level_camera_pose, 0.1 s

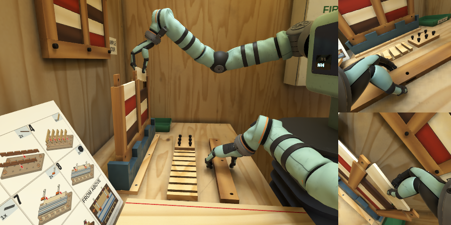R -108 37 828, 6 100 -3, -100 6 2, 4, tips 13 31 105, 18 48 105, 4 47 104. L 169 335 637, 5 88 46, 99 0 -12, 53, tips 12 -6 105, 17 -72 106, 4 -72 106. Base. Camera 353, 0 24 97, 100 1 0
R473509457506600497400506502004t500500500i500500500m500500500 L542584409505588546599500488053t500500500i500500500m500500500 B500500500

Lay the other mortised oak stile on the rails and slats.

R473515457506600497400506502000t500510497i500497499m500495497
